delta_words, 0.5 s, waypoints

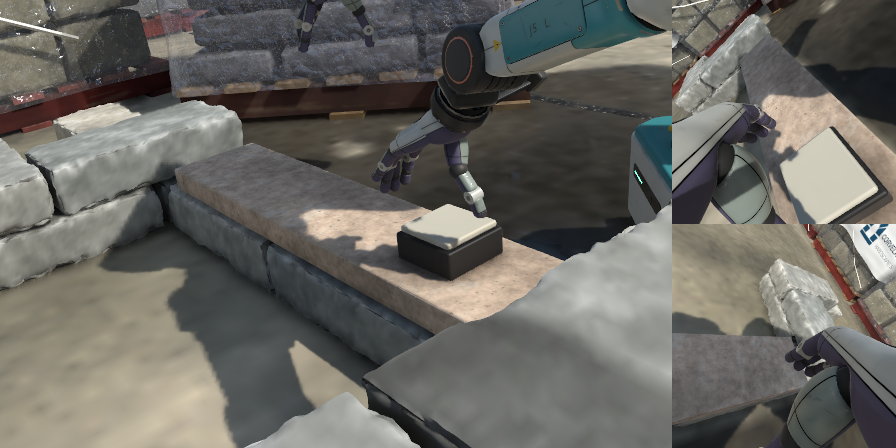R -32 235 1213, 0 100 0, -99 0 15, 93, tips 15 -10 122, 21 103 119, 4 105 123, -13 105 119, -28 101 98. L 82 371 831, 0 100 0, 60 0 -80, 93, tips 15 23 116, 21 -117 111, 4 -118 115, -13 -119 112, -28 -113 89. Camera 607, -6 42 90, 99 13 0

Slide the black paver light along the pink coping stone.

L right 18 down 49 away 13 tipright 1t500500500i500500500m500500500r500501501l500500500
